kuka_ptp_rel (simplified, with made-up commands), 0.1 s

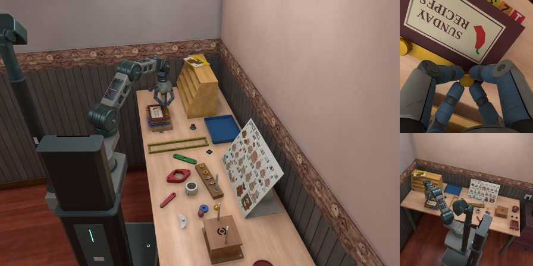R joints 3 27 48 66 1 66 -27, 655 -260 101, 0 -1 -100, 100 -6 0, 19, tips 0 -19 157, 19 0 157, 0 19 157, -18 0 157. Torso joints 582. Base. Camera -1056 -432 1184, 79 -2 -61, -2 -100 1

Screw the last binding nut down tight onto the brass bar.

PTP_REL {A1 -0.57, A2 1.08, A3 0.50, A4 -0.91, A5 -0.81, A6 0.59, A7 11.86}
GRIP(4.2)
